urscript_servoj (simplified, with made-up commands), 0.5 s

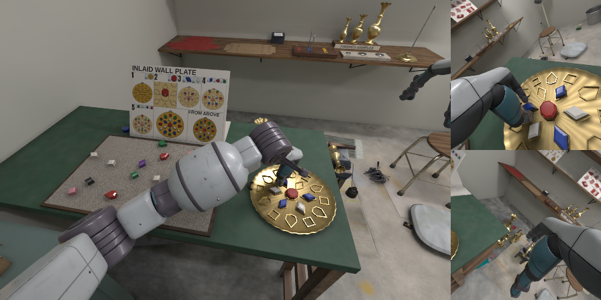R joints 56 91 -21 102 -95 64 -167, 643 -613 1140, 0 0 -100, 100 0 0, 119, tips 21 -13 152, 30 130 154, 6 130 155. L joints 75 8 -65 99 34 -76 28, 644 -259 888, 2 -1 -100, -69 73 -2, 12, tips 22 -35 153, 23 -80 155, 9 -55 84. Torso joints 467. Base. Camera 206 -9 1433, 74 -8 -67, -11 -99 0
right: servoj([0.9688, 1.5910, -0.3632, 1.7864, -1.6569, 1.1103, -2.9085])
right: rq_move(0)
right: set_thumb([0.021, -0.013, 0.152])
right: set_index([0.030, 0.130, 0.154])
right: set_middle([0.006, 0.130, 0.155])
left: servoj([1.3111, 0.1381, -1.1418, 1.7296, 0.5895, -1.3274, 0.4882])
left: rq_move(229)
left: set_thumb([0.022, -0.035, 0.153])
left: set_index([0.023, -0.080, 0.155])
left: set_middle([0.009, -0.055, 0.084])
set_torso([0.467])
set_base([0.000, 0.000, 0.0000])

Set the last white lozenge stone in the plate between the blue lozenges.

left: servoj([1.3300, 0.1438, -1.1215, 1.7526, 0.6127, -1.3594, 0.4869])
left: rq_move(231)
left: set_middle([0.008, -0.054, 0.092])
set_base([0.000, 0.000, -0.0001])
